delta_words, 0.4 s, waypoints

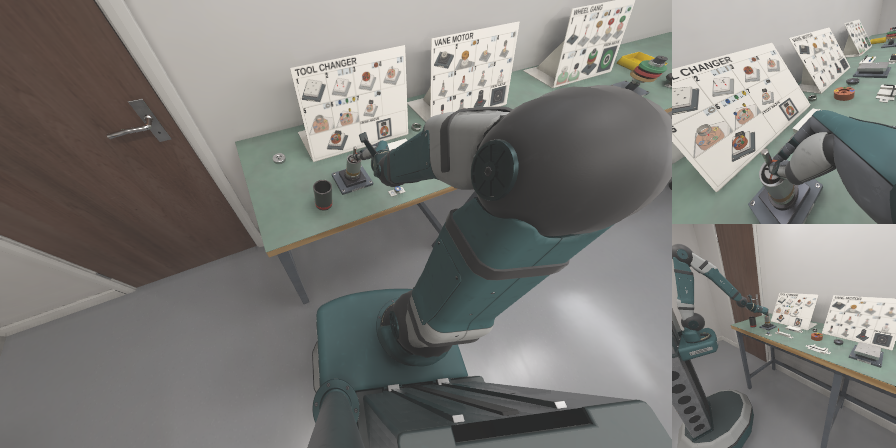R 73 498 560, -62 62 49, 68 10 73, 0, tips 16 37 125, 17 50 125, 7 45 63. Base. Camera 1483, 0 85 52, 100 0 0

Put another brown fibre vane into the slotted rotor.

R right 0 tipaway 0 open 11t500490499i498515500m500499505
